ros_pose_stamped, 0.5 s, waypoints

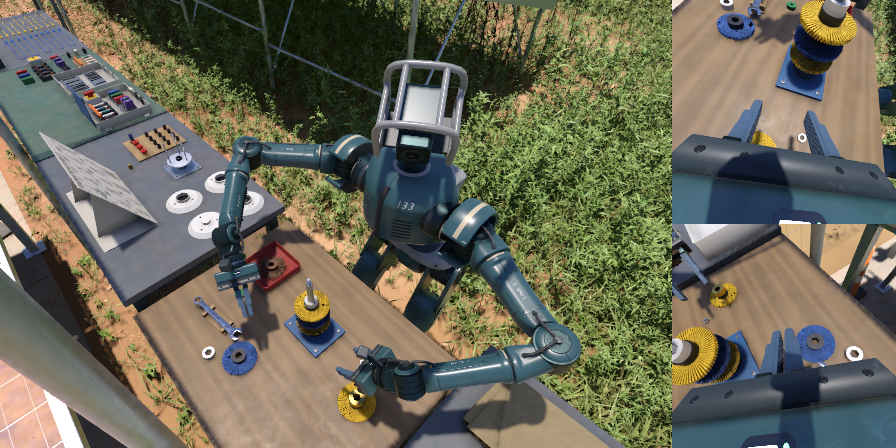R 558 -91 946, 30 70 -64, 92 -38 1, 5. L 439 177 890, 8 -77 -63, -100 -10 0, 58. Base. Camera 748 479 1836, -47 -52 -72, -73 69 -2
right_pose: {position: {x: 0.5576, y: -0.0906, z: 0.9464}, orientation: {x: -0.753, y: -0.506, z: -0.354, w: 0.229}}
right_gripper: {position: 0.0048}
left_pose: {position: {x: 0.4393, y: 0.1767, z: 0.8901}, orientation: {x: 0.669, y: -0.608, z: 0.318, w: 0.286}}
left_gripper: {position: 0.0576}
base: {forward: 0.0000, left: 0.0000, turn_left: 0.000}

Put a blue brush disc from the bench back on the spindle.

right_pose: {position: {x: 0.6403, y: -0.1541, z: 0.8633}, orientation: {x: -0.818, y: -0.392, z: -0.382, w: 0.177}}
right_gripper: {position: 0.0473}
left_pose: {position: {x: 0.4665, y: 0.2555, z: 0.8481}, orientation: {x: 0.673, y: -0.603, z: 0.321, w: 0.284}}
base: {forward: -0.0001, left: 0.0000, turn_left: 0.000}
